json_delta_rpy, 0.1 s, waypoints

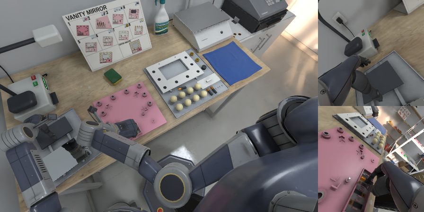R 381 121 933, 0 0 -100, -1 -100 0, 2, tips 14 33 125, 17 57 125, 7 45 63, -10 43 56, -22 41 51. L 572 437 941, 0 -1 -100, -98 -18 0, 96, tips 15 12 123, 21 -106 124, 4 -106 125, -13 -107 122, -28 -104 102. Base. Camera 153 118 1611, 37 -24 -90, -49 -87 3

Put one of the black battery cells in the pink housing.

{"right": {"position": {"x": 1.0, "y": 1.7, "z": -8.0}, "grip": 0.00, "thumb": {"thumb_x": 1.8, "thumb_y": 16.1, "thumb_z": -5.3}, "index": {"index_x": 1.5, "index_y": -14.3, "index_z": -5.5}, "middle": {"middle_x": 0.0, "middle_y": 0.0, "middle_z": -0.1}, "ring": {"ring_x": -0.3, "ring_y": -0.5, "ring_z": 0.2}, "little": {"little_x": 1.0, "little_y": -1.5, "little_z": 1.3}}, "left": {"position": {"x": 0.1, "y": 0.3, "z": 0.1}}, "base": {"forward": -0.1, "left": 0.2, "turn_left": 0.0}}
